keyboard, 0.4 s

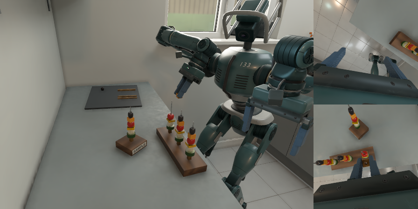R 99 304 764, -47 87 -16, -32 0 95, 20. L 285 276 416, 0 100 0, -59 0 80, 110. Base. Camera 508, 1 42 91, 100 -3 0

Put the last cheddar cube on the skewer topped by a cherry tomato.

R> d4 r1 s6 x2
